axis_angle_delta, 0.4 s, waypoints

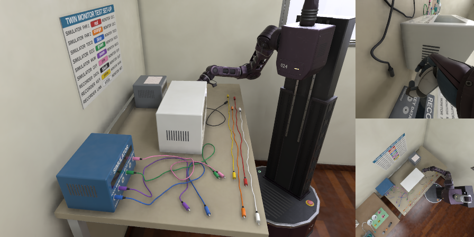R 349 -453 69, 52 -54 -65, 72 69 0, 16, tips 14 20 90, 14 59 91, 6 37 62, -8 34 55, -18 33 50. Base. Camera 1175 562 666, -51 -71 -49, -80 60 -4

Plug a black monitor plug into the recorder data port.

position: 0.0 -0.1 -1.6; rotation: 0.05 0.39 -0.92 1.1; gripper: 0.7; thumb: 0.0 0.8 -0.3; index: 0.1 -0.8 -0.3; middle: 0.0 0.0 0.0; ring: 0.0 0.0 -0.2; little: 0.0 0.0 -0.1
base: 0.0 0.0 0.0
